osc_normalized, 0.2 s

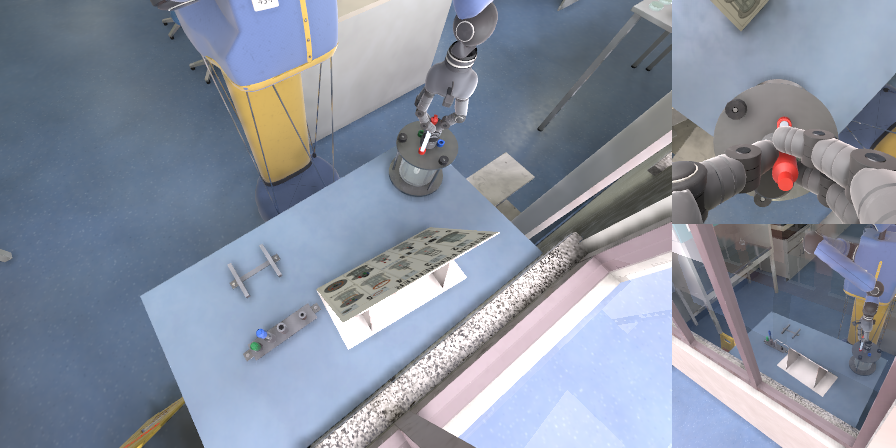R 616 174 297, 0 0 -100, -80 -60 0, 2, tips 0 -16 176, 15 0 174, -15 17 177. Base. Camera 962 -373 922, -35 24 -90, 55 83 0

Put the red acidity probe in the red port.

[0.001, 0.002, -0.191, 0.000, 0.000, 0.000, 1.00, 0.000, 0.000, 0.000, 0.000, 0.000, 0.000, 0.000, 0.000, 0.000, 0.000, 0.000, 0.000]
